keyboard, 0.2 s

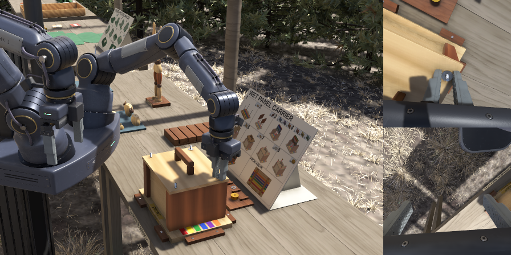R -281 488 960, 0 100 0, 27 0 96, 110. L 97 680 1184, 0 100 0, 72 0 -70, 17. Base. Camera 1629, 1 41 91, 100 -2 0

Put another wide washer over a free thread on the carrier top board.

L> z15
